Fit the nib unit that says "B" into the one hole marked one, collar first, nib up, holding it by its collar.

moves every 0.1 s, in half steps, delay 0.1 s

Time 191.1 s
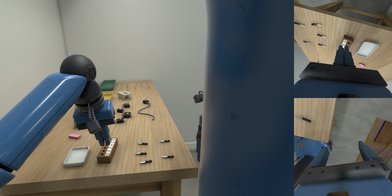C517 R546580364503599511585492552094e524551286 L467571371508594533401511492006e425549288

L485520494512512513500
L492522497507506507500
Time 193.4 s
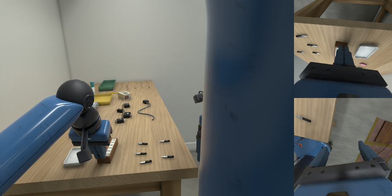C517 R546580364503599511585492552094e524551286 L463581370502590543400500505006e421552280

L500498500500500500510
hold
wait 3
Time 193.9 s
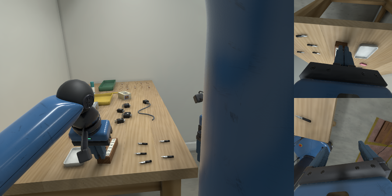C517 R546580364503599511585492552094e524551286 L463581370502590543400500505006e421552281

hold
L500498500500500500518
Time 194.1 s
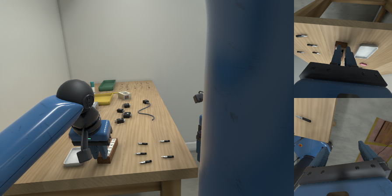C517 R546580364503599511585492552094e524551286 L463581370502590543400500505016e421552281

L499490496
L499480494502500500500
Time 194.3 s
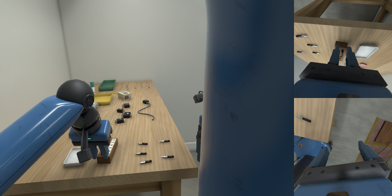C517 R546580364503599511585492552094e524551286 L463581370502590543400500505030e421552281

L499462490506500499500
L500444486512500500500
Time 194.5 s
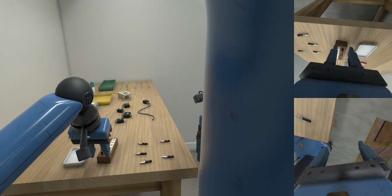C517 R546580364503599511585492552094e524551286 L463579370502590544400500505034e421552280

L500434484516500500500
L500432484516500500500
